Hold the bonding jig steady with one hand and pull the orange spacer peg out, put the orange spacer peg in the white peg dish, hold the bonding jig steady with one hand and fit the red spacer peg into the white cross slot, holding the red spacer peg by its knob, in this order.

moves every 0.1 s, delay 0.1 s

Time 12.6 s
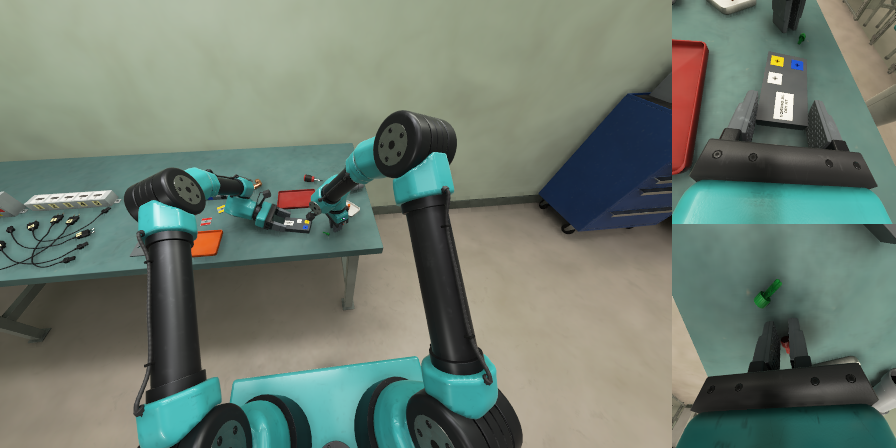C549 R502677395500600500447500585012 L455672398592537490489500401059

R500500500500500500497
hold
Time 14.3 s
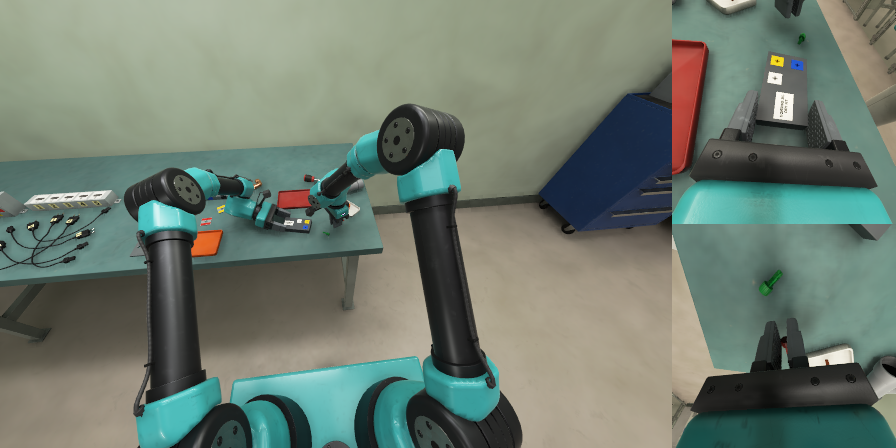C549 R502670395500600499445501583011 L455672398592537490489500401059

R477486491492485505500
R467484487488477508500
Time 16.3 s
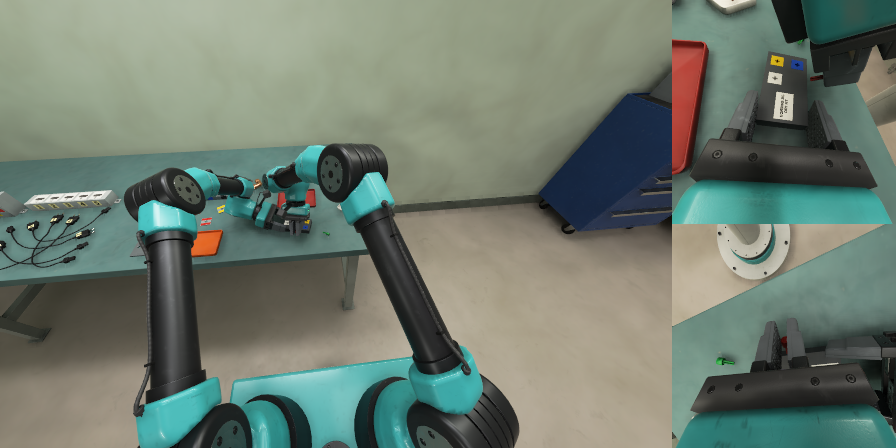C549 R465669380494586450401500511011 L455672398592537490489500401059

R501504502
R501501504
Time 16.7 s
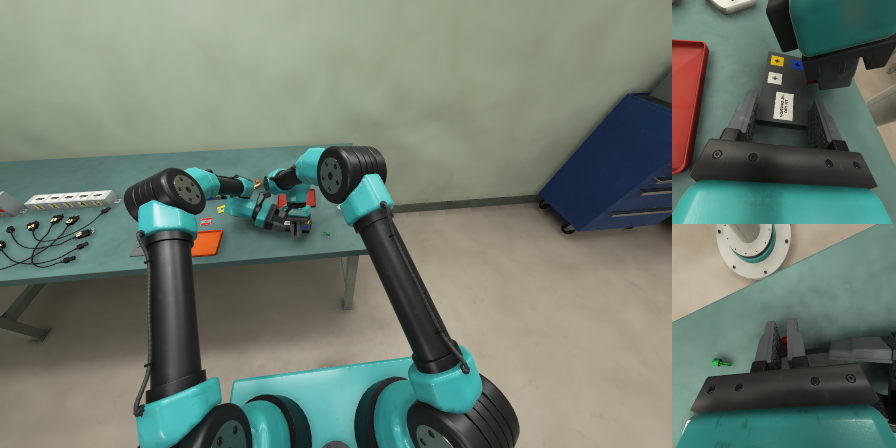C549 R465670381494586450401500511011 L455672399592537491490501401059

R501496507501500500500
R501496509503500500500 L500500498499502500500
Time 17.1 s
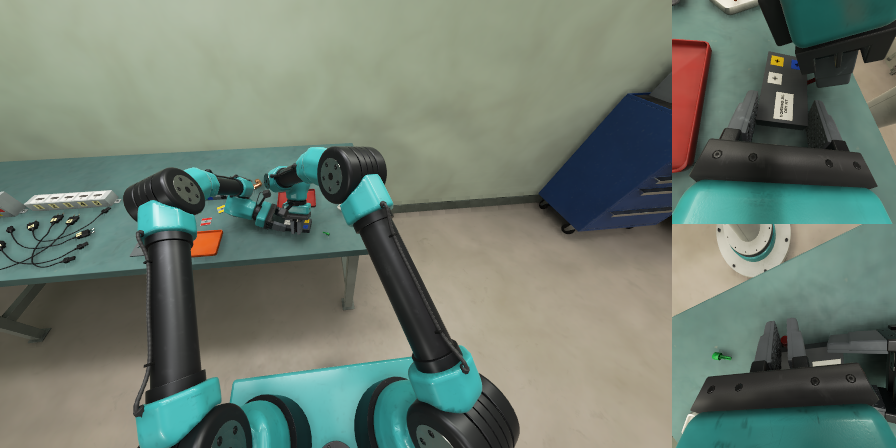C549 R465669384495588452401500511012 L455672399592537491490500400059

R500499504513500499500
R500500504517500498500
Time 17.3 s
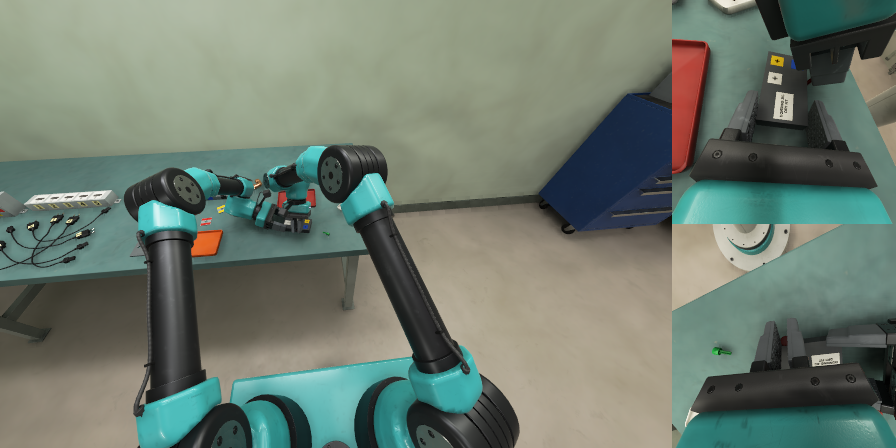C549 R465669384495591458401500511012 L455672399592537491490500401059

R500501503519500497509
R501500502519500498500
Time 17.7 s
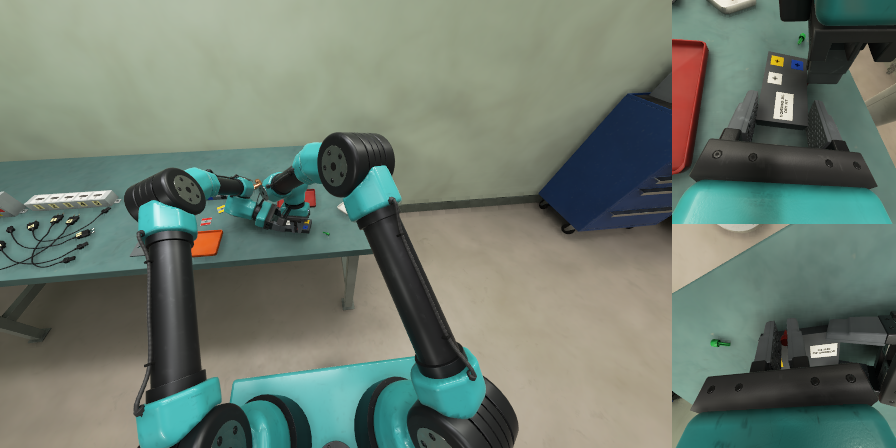C549 R466669386498599484401500511012 L455672398592537490489500401059

R499497500510500499500
R499493499
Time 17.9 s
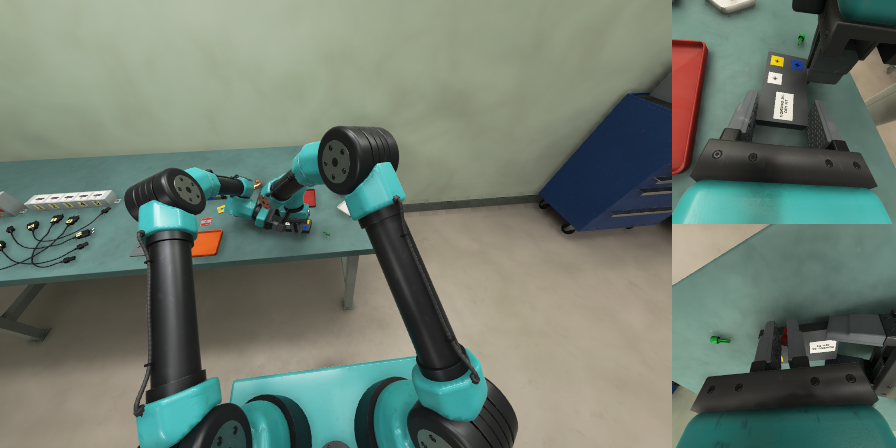C549 R465669386499600494401500511012 L455672398592537490489500401059

R500489498502500500500
R500490499
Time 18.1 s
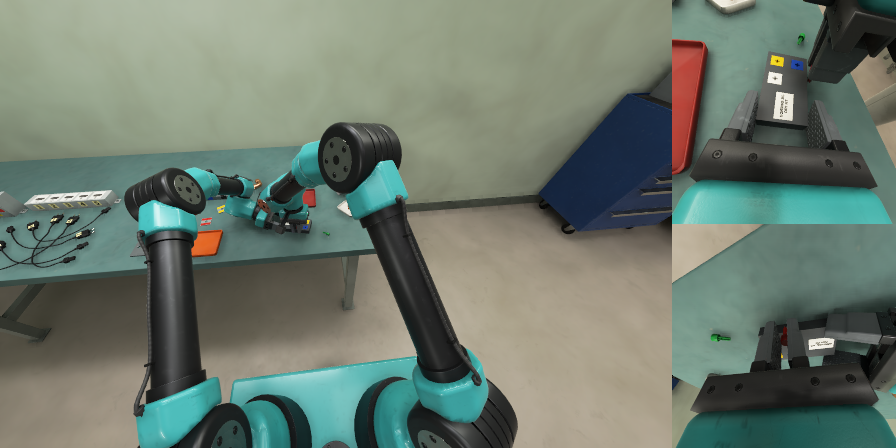C549 R465667385499600496401500511012 L455672398592537490489500401059

R500494499
R500497502499501500500
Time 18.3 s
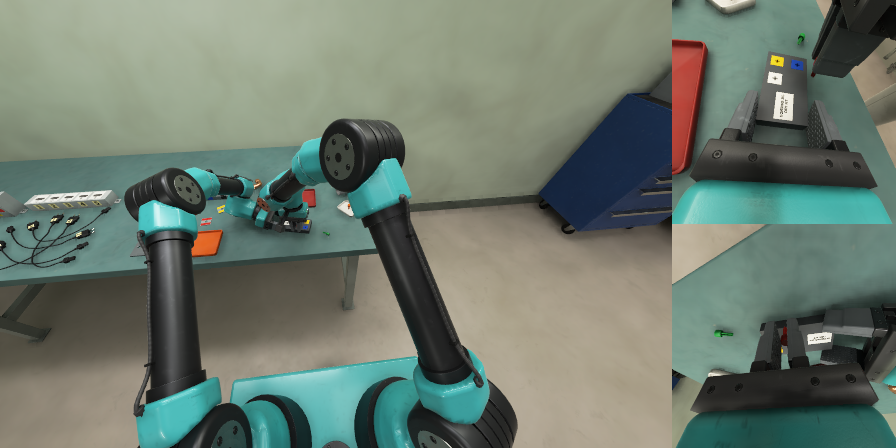C549 R465665385499600497401500511012 L455672398592537490489500401059

R500499507499503500500
R499501513499506500500
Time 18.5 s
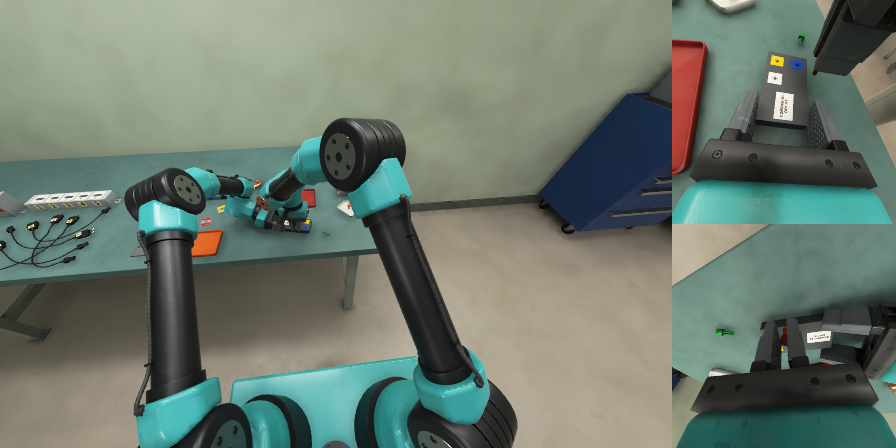C549 R465664386499600496401500513012 L455672398592537490489500401059

R498501518499508500500
R498501520498508500500
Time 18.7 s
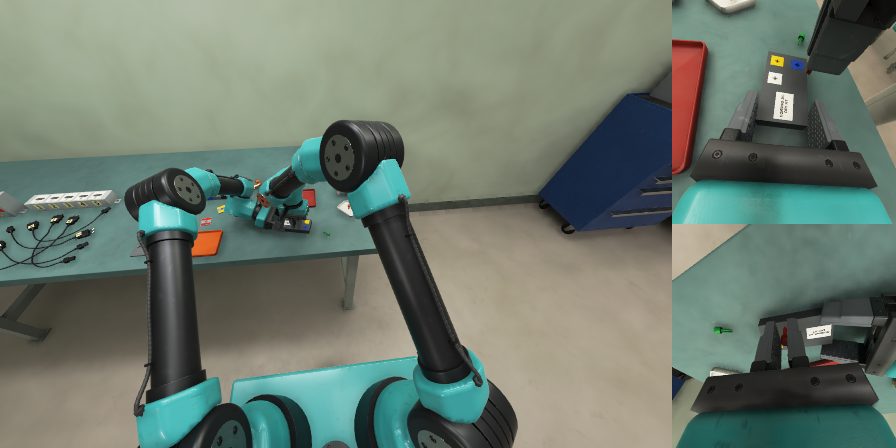C549 R465665389499600496401500517012 L455672398592537490489500401059

R498501520498508500500
R498503515499507500500
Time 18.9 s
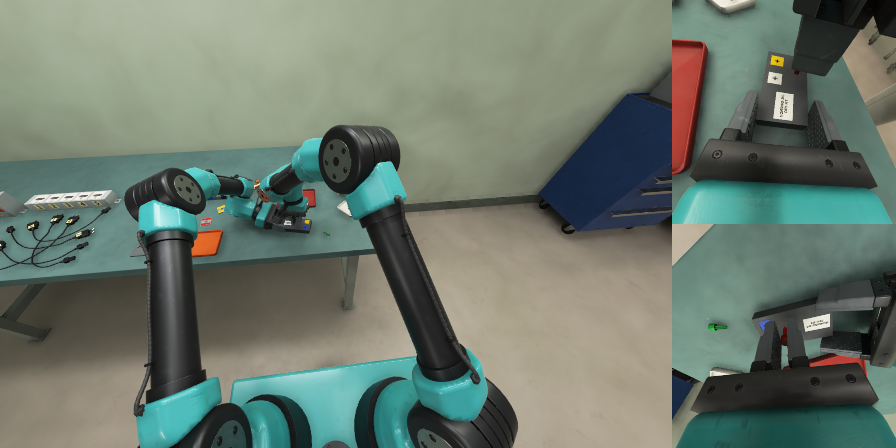C549 R464665394499600494403500523012 L455672398592537490489500401059

R499504510500505501500
R499504505500503500500
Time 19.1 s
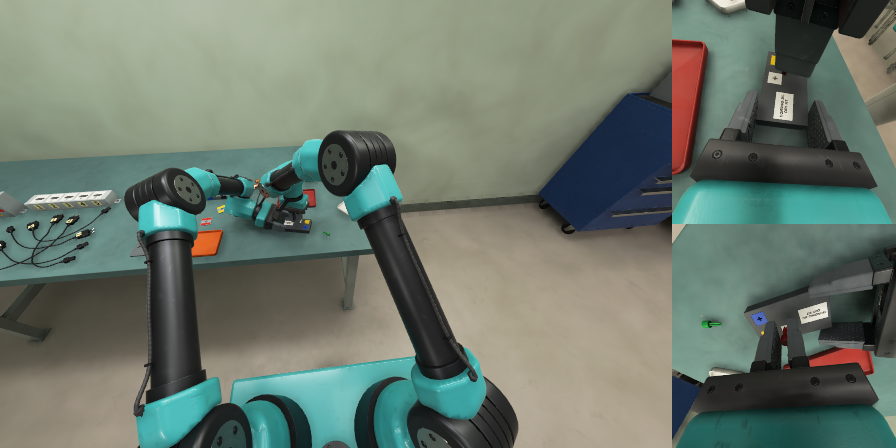C549 R464665396498600493404500528012 L455672398592537490489500401059

R500502502500501500500
hold
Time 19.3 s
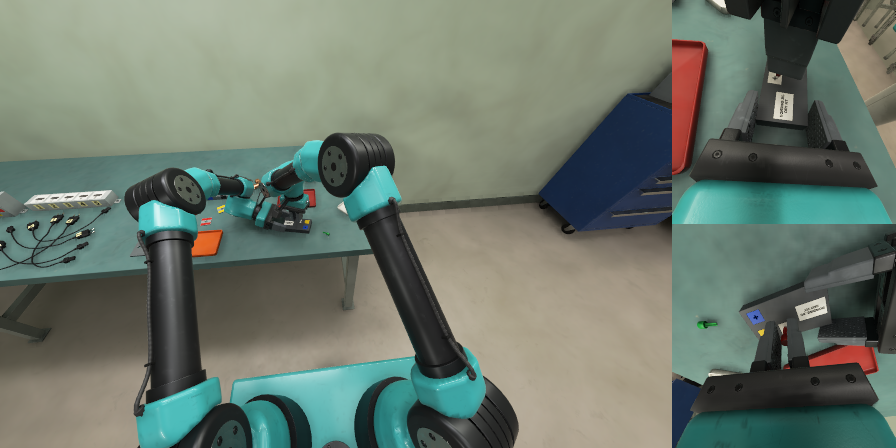C549 R464666397498600493405500530012 L455672398592537490489500401059

hold
hold
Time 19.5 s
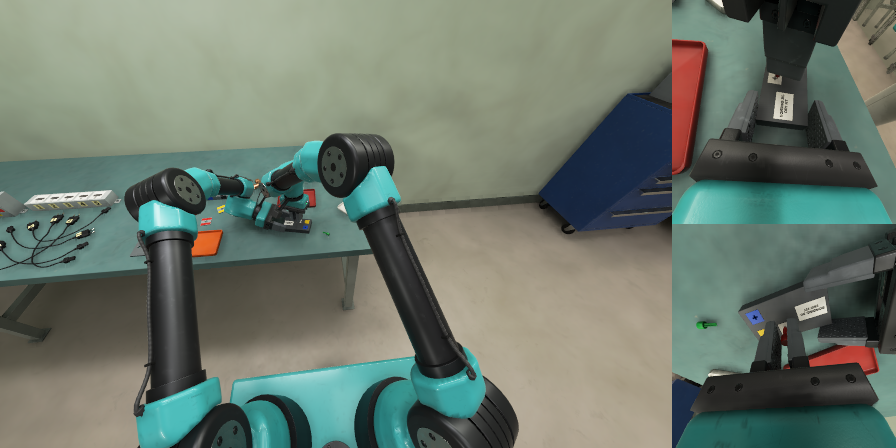C549 R464666397498600493404500530012 L455672398592537490489500401059

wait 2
R500500500501500499490
R499501500503500499500
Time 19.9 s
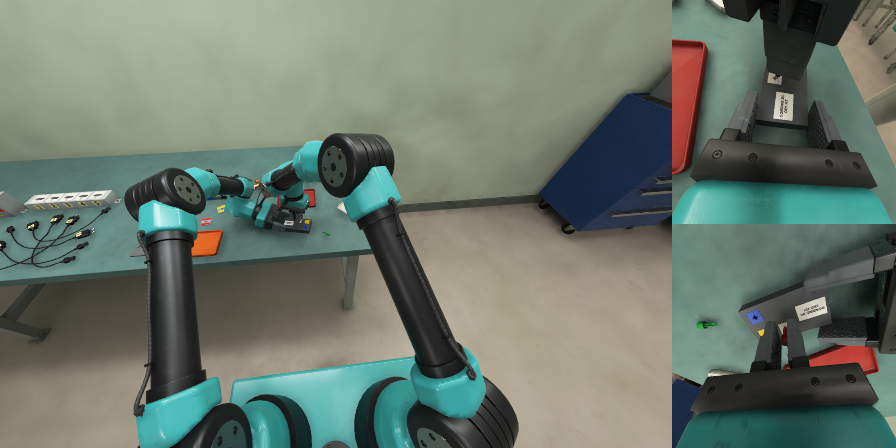C549 R464666397498600494405500530012 L455672398592537490489500401059

R499501500505501499500
R500501501505501499500
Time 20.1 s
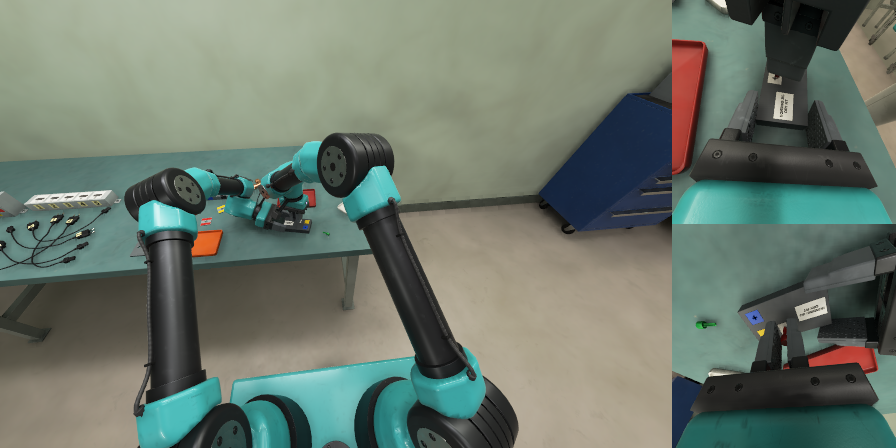C549 R464666398499600498405500530011 L455672398592537490489500401059

R500501500504500499500
R500501500503500499500
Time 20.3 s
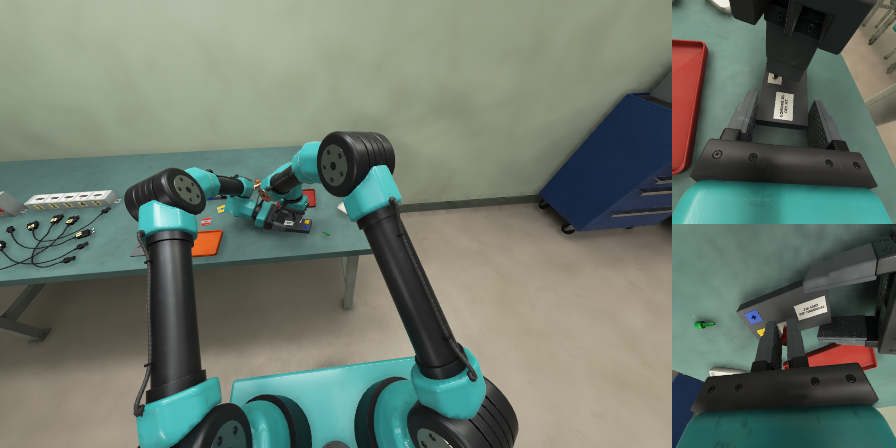C549 R464667398500600501405500530011 L455672398592537490489500401059

hold
hold
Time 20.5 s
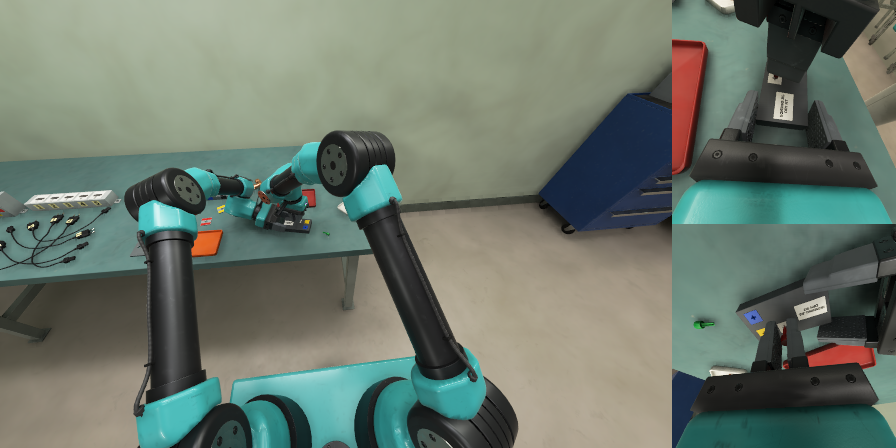C549 R464667398500600502405500530011 L455672398592537490489500401059

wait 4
R500501501500501500500
hold
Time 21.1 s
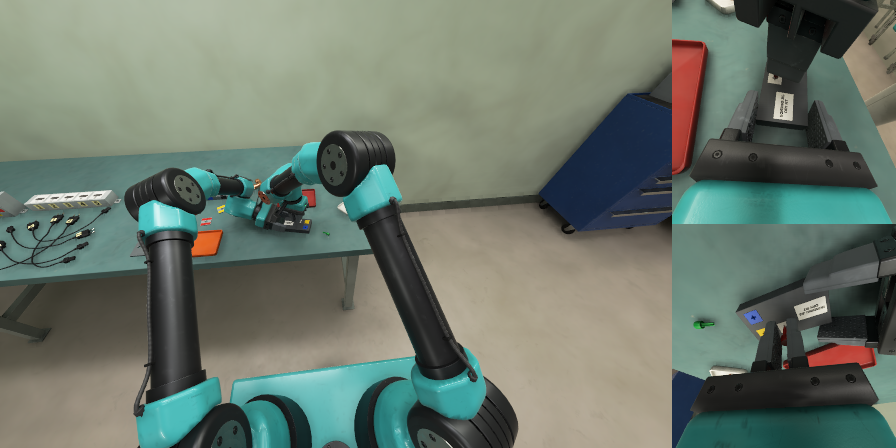C549 R464667398500600502405500531011 L455672398592537490489500401059

R500502500501501500500
R500503500
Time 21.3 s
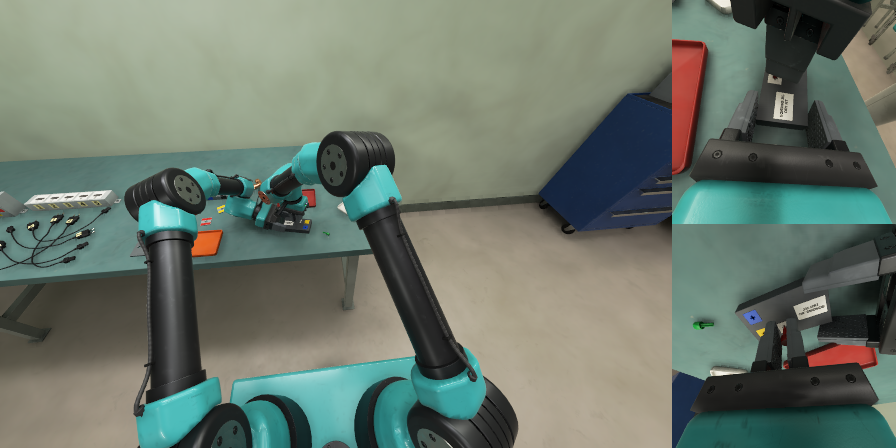C549 R464667398500600503405499532011 L455672398592537490489500401059

R500504500
R500505500
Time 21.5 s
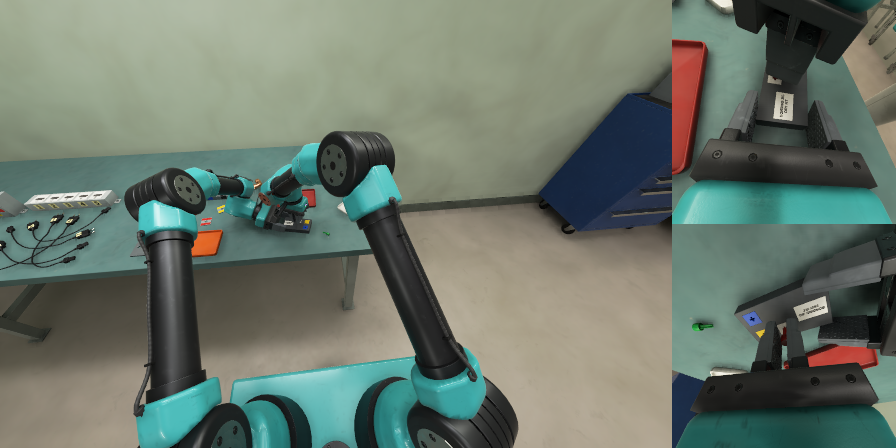C549 R464668398500600503405499532011 L455672398592537490489500401059

R500505500
hold
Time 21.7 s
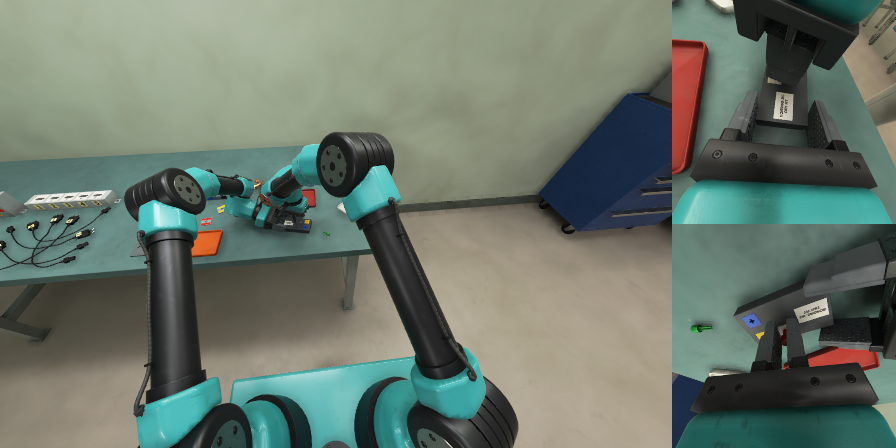C549 R464669398500600503405499532011 L455672398592537490489500401059

R500503500
hold
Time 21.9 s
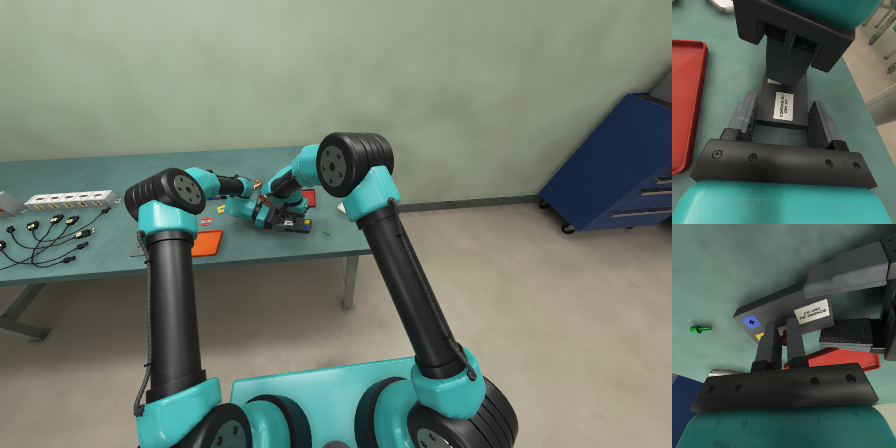C549 R464670398500600503405499532011 L455672398592537490489500401059

hold
hold
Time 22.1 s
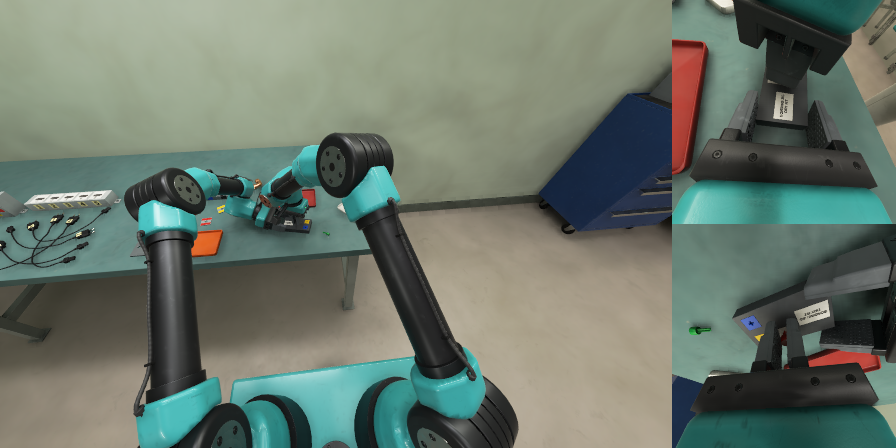C549 R464670398500600503405499532011 L455672398592537490489500401059

R500501500
R500503500
R500505500
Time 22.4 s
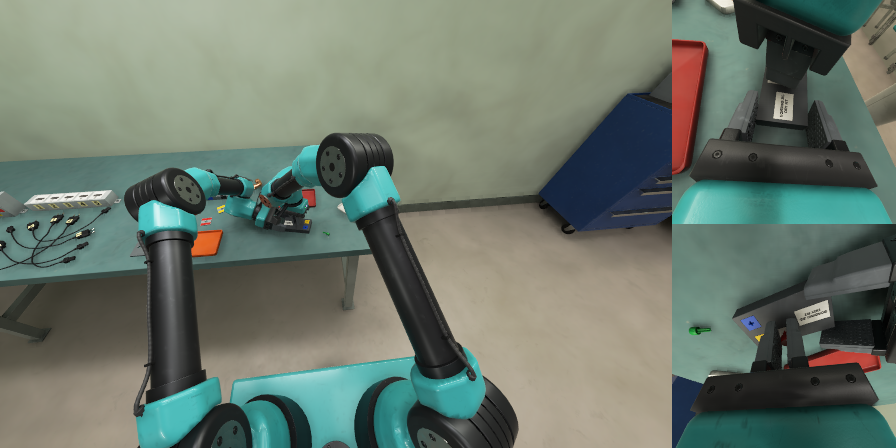C549 R464670398500600503405499532011 L455672398592537490489500401059

R500506500
R500507500
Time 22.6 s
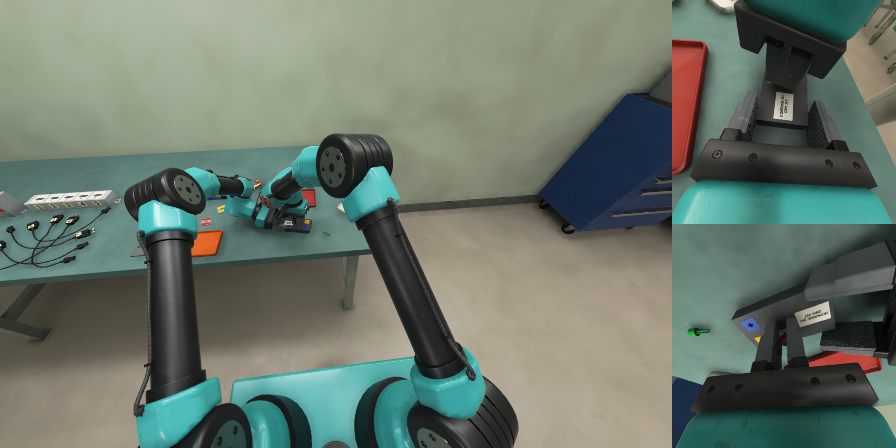C549 R464671398500600503405499532011 L455672398592537490489500401059

R500508500
R500507500
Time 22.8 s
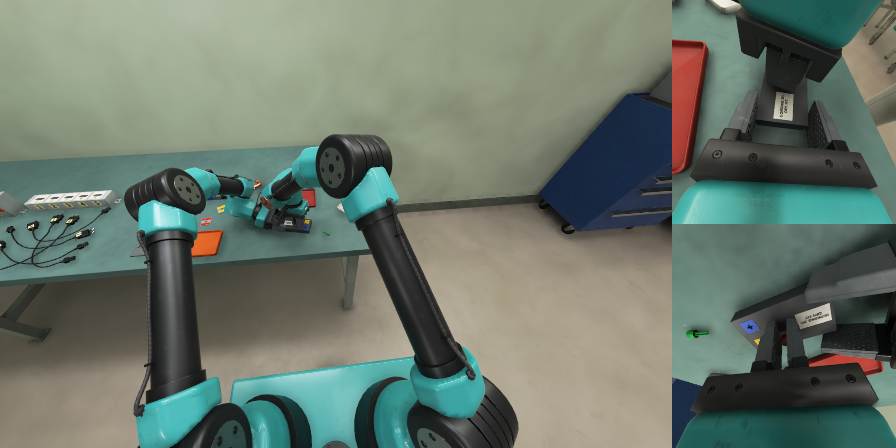C549 R464672398500600503405499532011 L455672398592537490489500401059

hold
R500506500
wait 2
R500503500
R500501500
R500500500
hold
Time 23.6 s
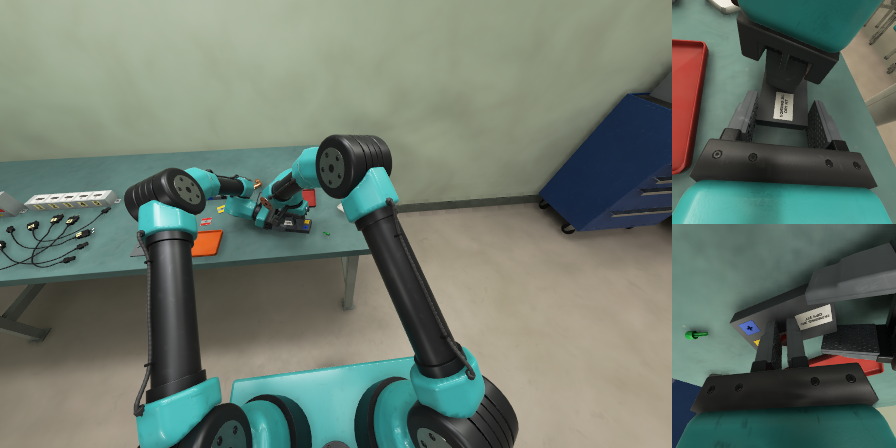C549 R464672398500600503405499532011 L455672398592537490489500401059

R500501500
R500503500
R500504500
R500506500
hold
hold
R500500500500500500500
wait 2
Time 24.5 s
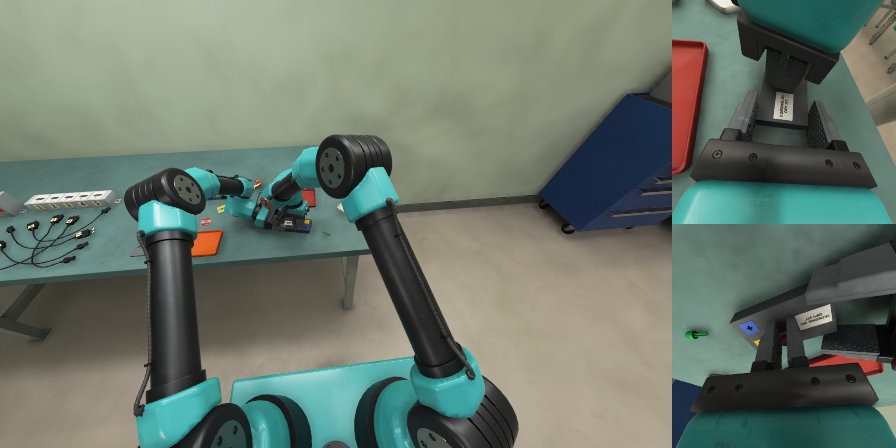C549 R464672398500600503405499532011 L455672398592537490489500401059

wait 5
R500500500500500500511 L500500500500500500514
hold
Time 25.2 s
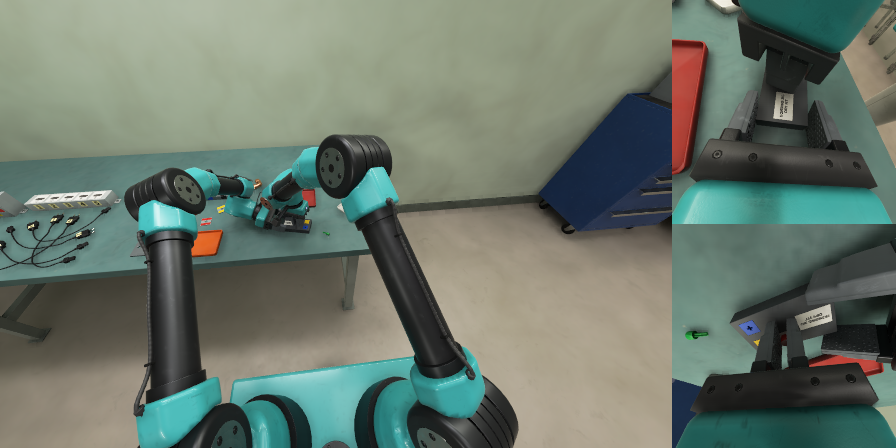C549 R464672398500600503405499532011 L455672398592537490489500401063

hold
hold
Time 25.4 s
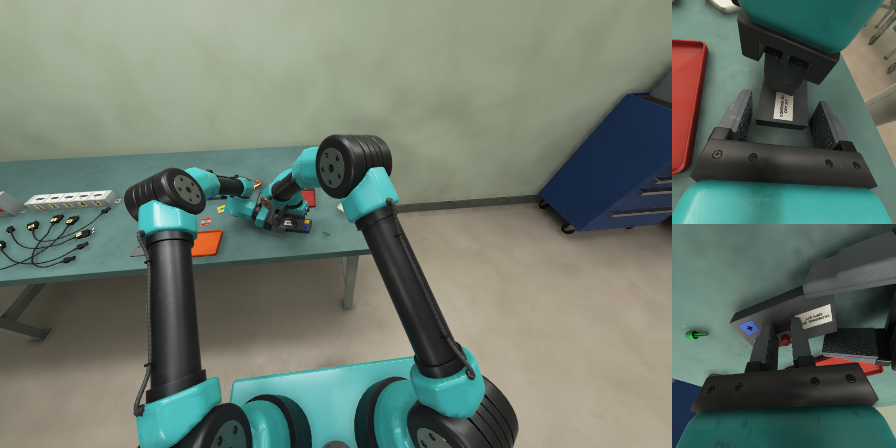C549 R464672398500600503405499532022 L455672398592537490489500401073

hold
L500497500
R501498500 L498493500
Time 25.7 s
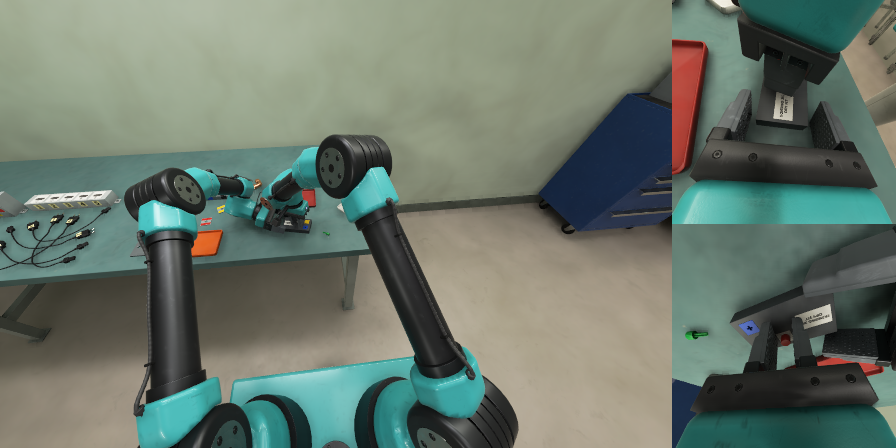C549 R464672398500600503405499532022 L455672398592537490489500401073

R503490499 L496487499
R505481498499500500500 L492482498
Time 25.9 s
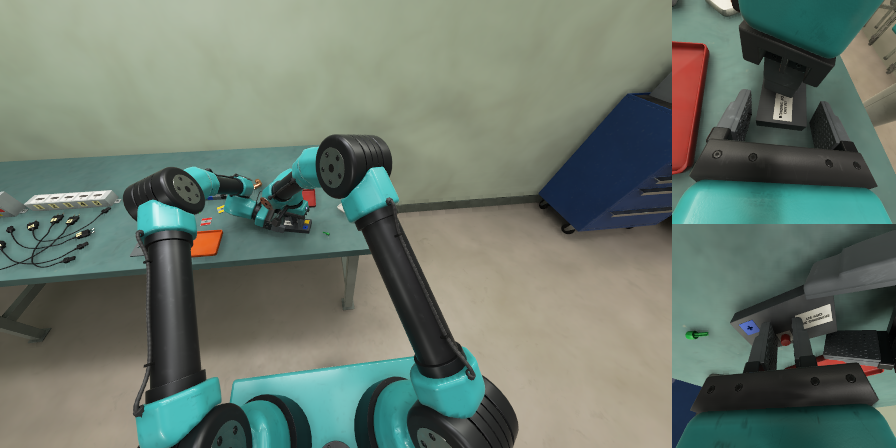C549 R464670398500600503405499532022 L454669398592537490489500401073

R509472496 L486476496
R513467494 L481472494
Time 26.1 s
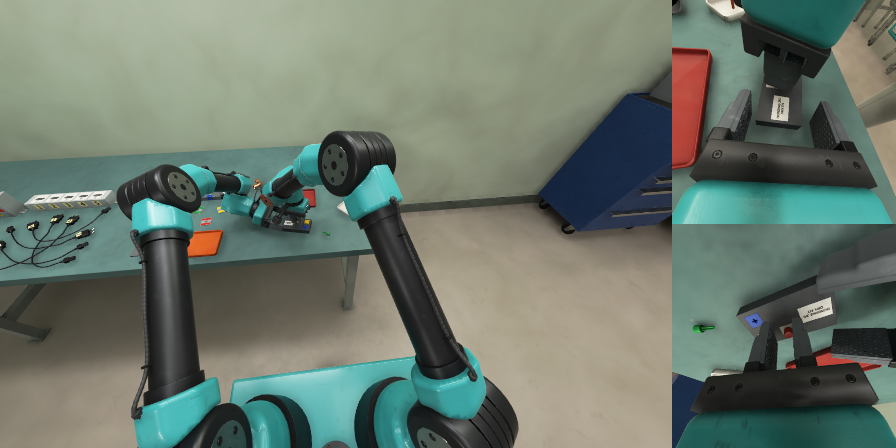C549 R465666397500600503405500532022 L452665398592537490489500401073

R516462492 L478468493
R517462491 L477468492
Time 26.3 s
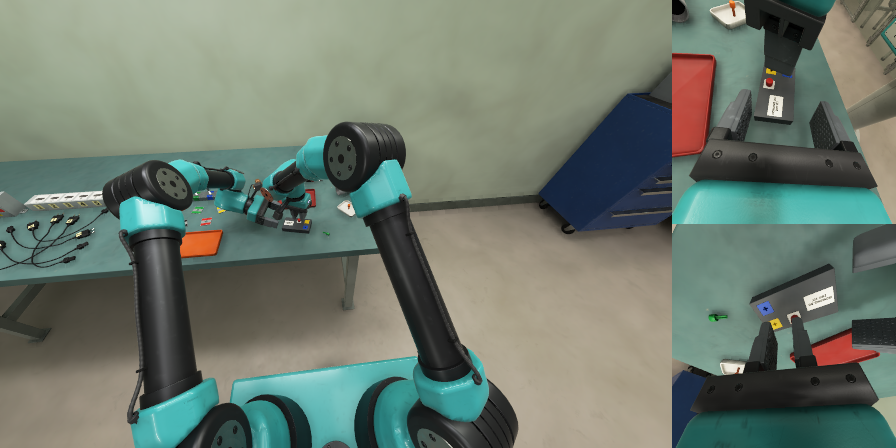C549 R469658396500600503405499532022 L447659396592537490489500401073

R517463491 L478470492
R515468492 L481474494
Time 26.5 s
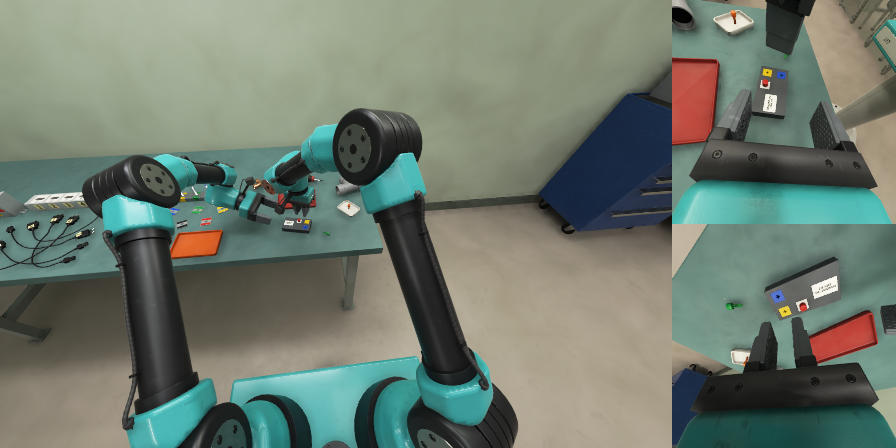C549 R473650394500600503405499532022 L442652394592537490489500401073

R510477494 L487482496
R506487497 L493490497
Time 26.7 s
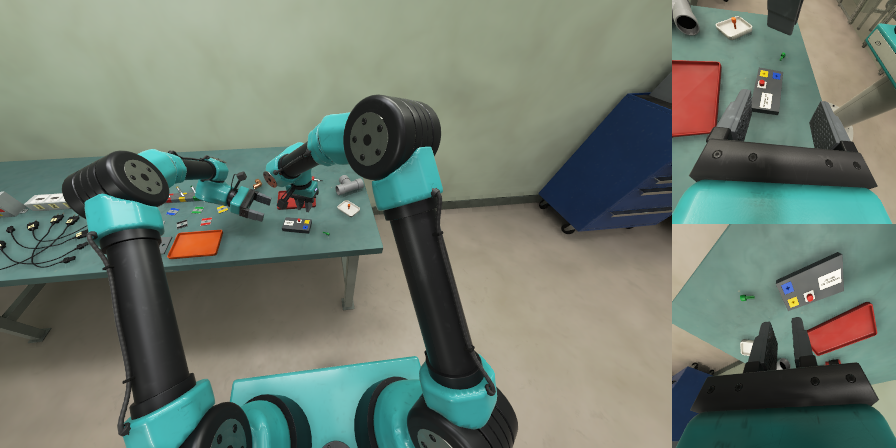C549 R476643392500600503405499532022 L439646393592538490489500401073

R503495499 L497496499
hold
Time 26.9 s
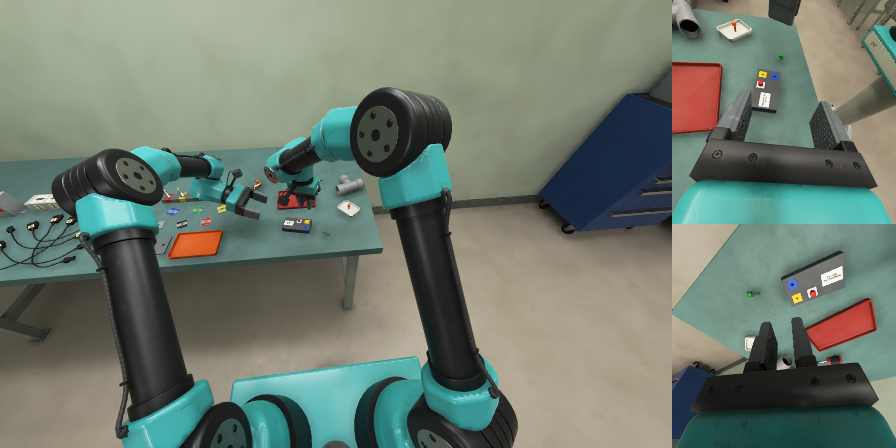C549 R477641391500600503405499532022 L437645392592537490489500401073

hold
hold
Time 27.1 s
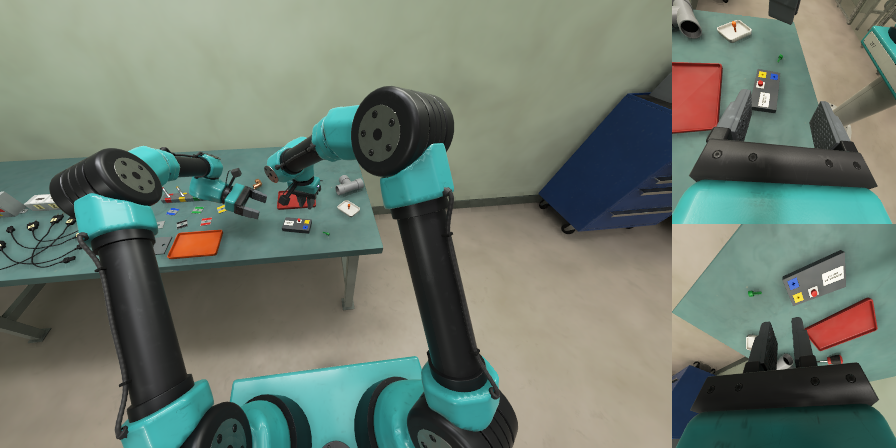C549 R477641391500600502405500532022 L437645392592537490489500401073

hold
hold
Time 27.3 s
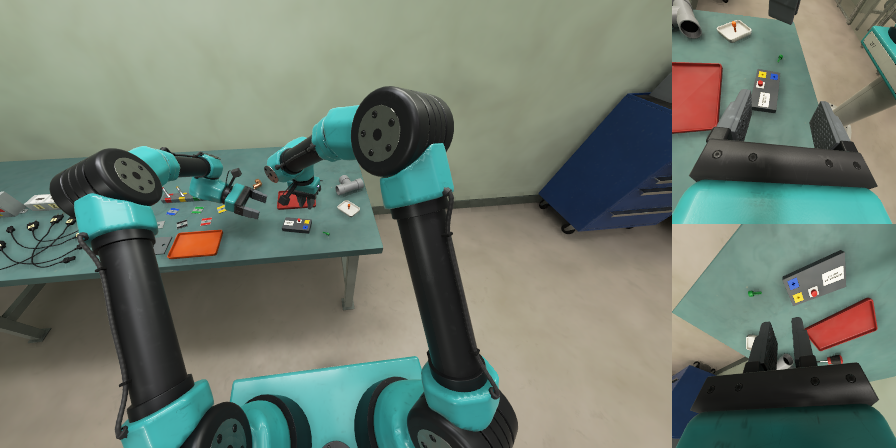C549 R477641391500600502405500532022 L437645393592537490489500401073

hold
hold
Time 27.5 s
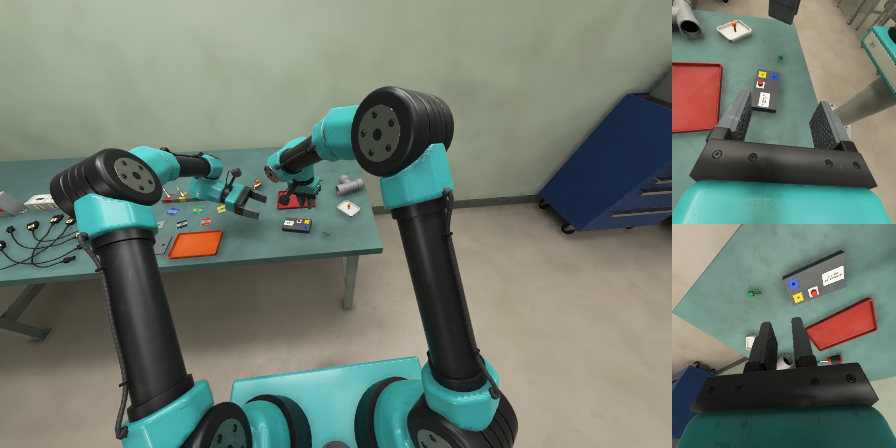C549 R477641391500600502405500532022 L437645393592537490489500401073

hold
hold
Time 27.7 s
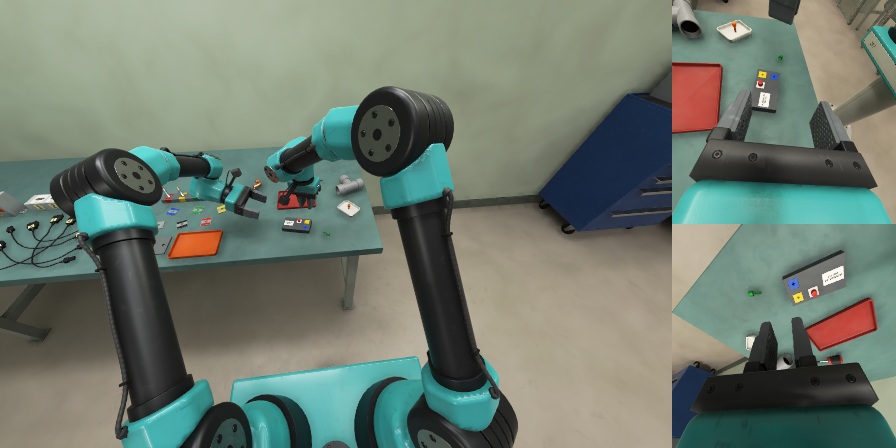C549 R477641391500600502405500532022 L437645393592537490489500401073

done
